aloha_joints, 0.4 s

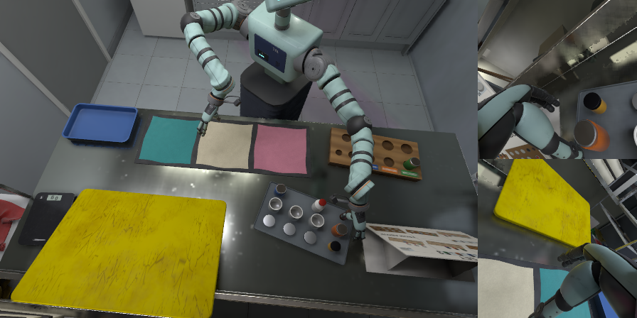R joints 117 28 -91 83 -130 86 -120, 558 63 194, 0 0 -100, 100 0 0, 81, tips 13 -10 103, 18 89 104, 3 90 105. L joints 37 77 -6 57 71 -90 70, 487 725 128, -1 0 -100, -45 -89 0, 68, tips 13 1 105, 18 -79 106, 3 -79 105. Torso joints 228. Base. Camera 906 530 1055, -33 -29 -90, -68 73 1
[0.643, 1.351, -0.098, 1.001, 1.241, -1.564, 1.219, 0.84, 0.013, 0.001, 0.105, 0.018, -0.079, 0.106, 0.003, -0.079, 0.105, 2.049, 0.492, -1.584, 1.454, -2.262, 1.494, -2.090, 1.00, 0.013, -0.010, 0.103, 0.018, 0.089, 0.104, 0.003, 0.090, 0.105, 0.228, 0.000, 0.000, 0.000]

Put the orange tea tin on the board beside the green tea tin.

[0.632, 1.337, -0.103, 0.995, 1.220, -1.533, 1.213, 0.85, 0.013, 0.002, 0.105, 0.018, -0.079, 0.106, 0.003, -0.079, 0.105, 2.048, 0.491, -1.584, 1.452, -2.261, 1.493, -2.091, 1.00, 0.013, -0.010, 0.103, 0.018, 0.089, 0.104, 0.003, 0.090, 0.105, 0.228, 0.000, 0.000, 0.000]
